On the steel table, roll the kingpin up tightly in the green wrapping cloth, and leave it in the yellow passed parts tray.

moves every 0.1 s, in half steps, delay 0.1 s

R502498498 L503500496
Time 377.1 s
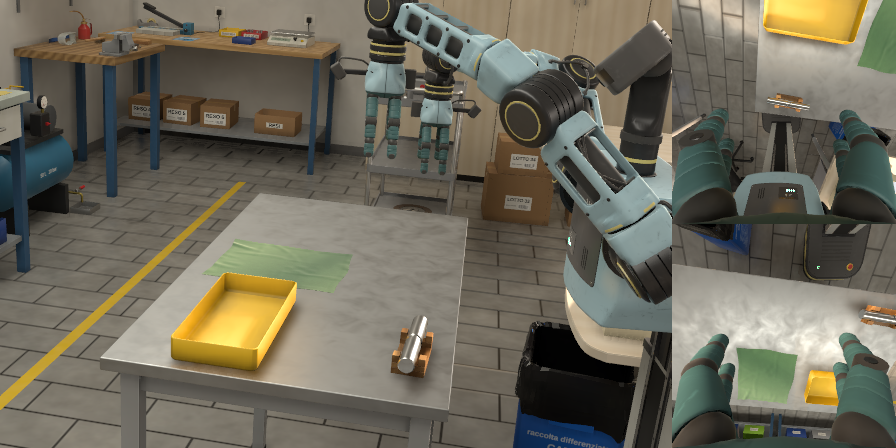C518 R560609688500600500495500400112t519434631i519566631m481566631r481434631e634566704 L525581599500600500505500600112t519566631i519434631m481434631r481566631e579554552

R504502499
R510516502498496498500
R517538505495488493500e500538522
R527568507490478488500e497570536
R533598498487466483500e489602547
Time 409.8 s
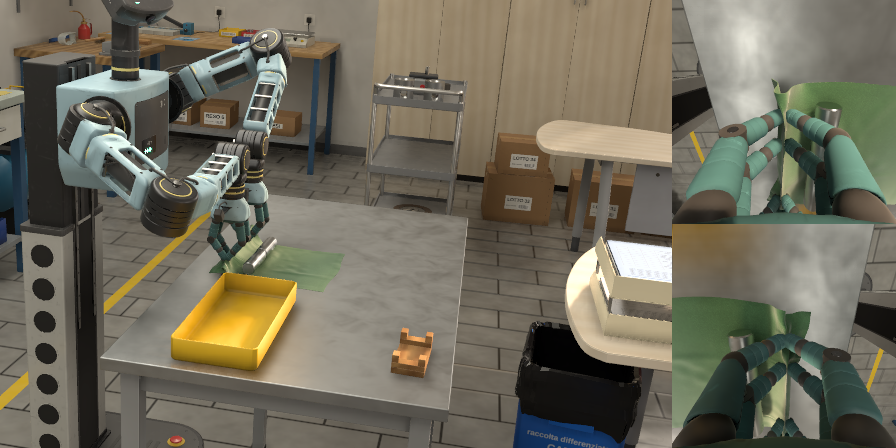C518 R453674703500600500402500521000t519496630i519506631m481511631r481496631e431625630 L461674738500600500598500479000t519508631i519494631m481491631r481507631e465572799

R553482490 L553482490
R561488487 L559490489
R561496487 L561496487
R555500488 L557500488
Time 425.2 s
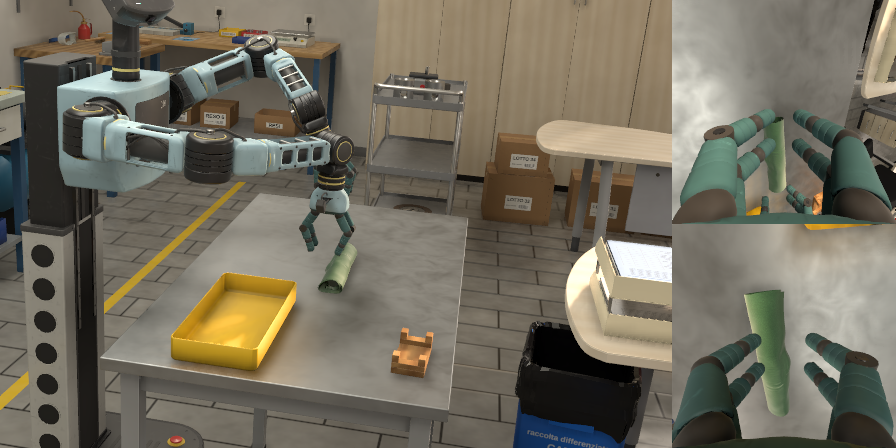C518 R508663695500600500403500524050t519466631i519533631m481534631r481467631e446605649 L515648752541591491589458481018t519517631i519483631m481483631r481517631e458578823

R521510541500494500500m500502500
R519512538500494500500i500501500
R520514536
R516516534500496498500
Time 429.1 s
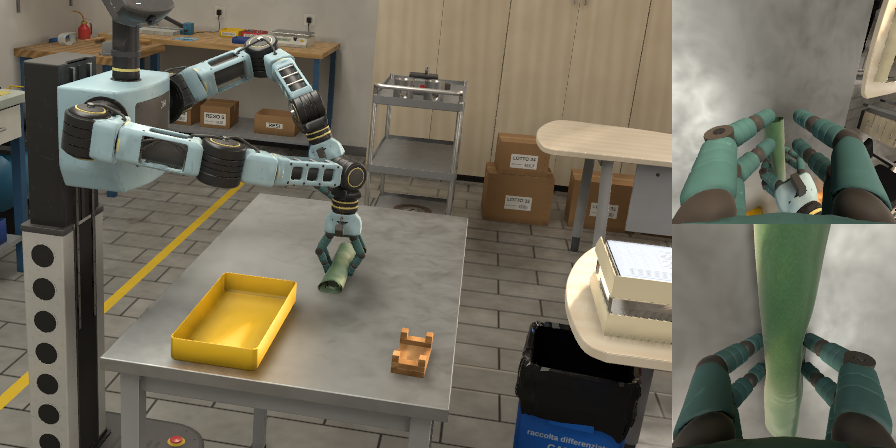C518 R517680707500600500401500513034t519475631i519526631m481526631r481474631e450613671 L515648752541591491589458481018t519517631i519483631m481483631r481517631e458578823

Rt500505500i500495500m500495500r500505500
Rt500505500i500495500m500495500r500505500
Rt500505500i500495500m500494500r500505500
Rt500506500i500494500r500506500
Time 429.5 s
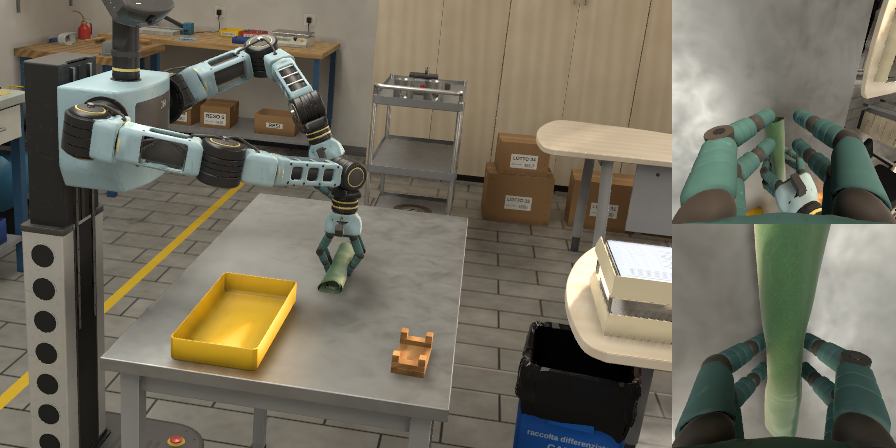C518 R517680707500600500401500513029t519479632i519524632m481523632r481477632e450613671 L515648752541591491589458481018t519517631i519483631m481483631r481517631e458578823

Rt500501499i500493499m500493499
Ri500498499m500497499r500507499
Rt500508498i500490497m500490497r500510497
Rt500519494i500474490m500474490r500525490
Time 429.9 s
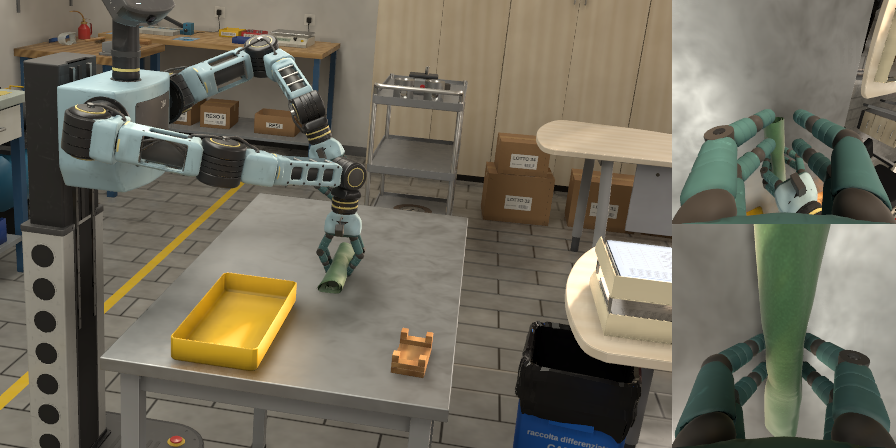C518 R517680707500600500401500513029t519479631i519524632m481523632r481477632e450613671 L515648752541591491589458481018t519517631i519483631m481483631r481517631e458578823

Rt500502500i500496499m500495499r500505499
Rt500512495i500479492m500478492r500521492
R496494497t500522490i500465483m500464482r500535482
R496480497t500528485i500457475m500457474r500543474
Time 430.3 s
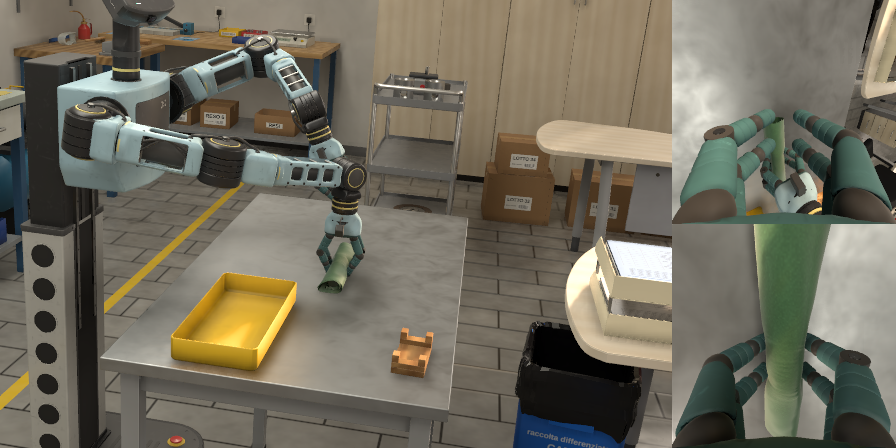C518 R517680707500600500401500513027t519480631i519523632m481522632r481478632e450613671 L515648752541591491589458481018t519517631i519483631m481483631r481517631e458578823

R496462497t500528486
R496438499500500500500
R493420497
R483404483500502500500
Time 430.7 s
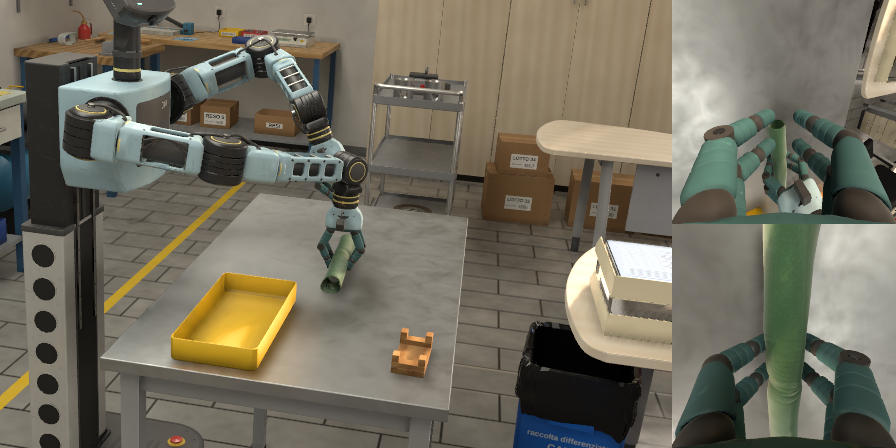C518 R517675707500600500401500513026t519481631i519523631m481521631r481480631e450611670 L516648752541591491589458481018t519517631i519483631m481483631r481517631e458578823

R472406462500506500500
R455424435500510500500i500458476
R442450410500516500500
R430472393500518500500
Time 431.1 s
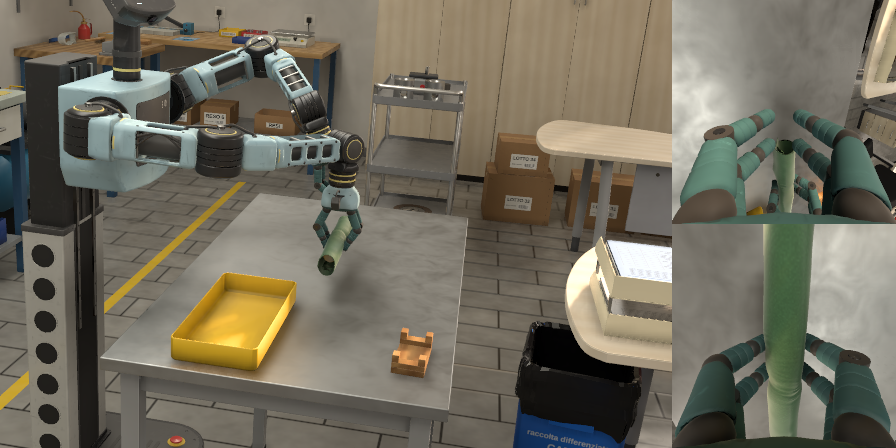C518 R513663701500600500401500517026t519481631i519523631m481521631r481480631e449605660 L515648752541591491589458481018t519517631i519483631m481483631r481517631e458578823

R424486386500520502500
R420492383502520502500
R420494381502522502500
R420496381500522502500
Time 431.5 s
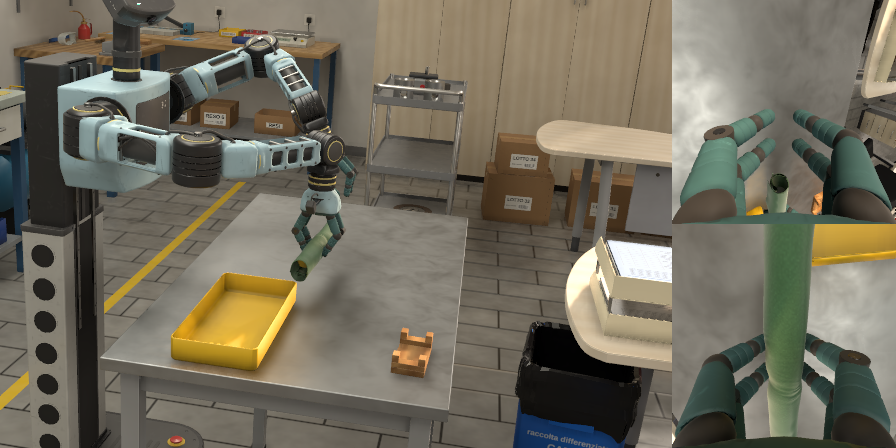C518 R501661683501600500404501527026t519481631i519523631m481521631r481480631e441604639 L515648752541591491589458481018t519517631i519483631m481483631r481517631e458578823

R422496382500522502500
R422496384500520502500
R422494384500520502500
R422494384500520502500m500459476
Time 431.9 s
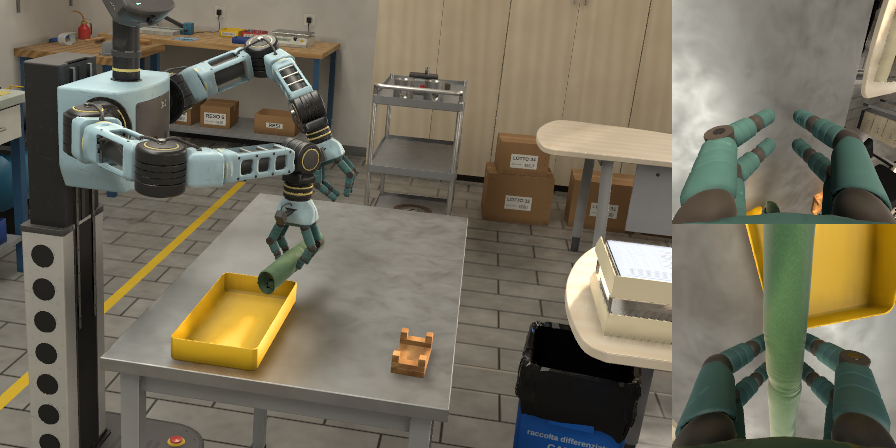C518 R489661664500600500408500538025t518481631i519523631m481521631r481480631e428604622 L515648752541591491589458481018t519517631i519483631m481483631r481517631e458578823

R424494384500522502500
R424494384500522502500
R424496384500520502500
R427500391500518502500
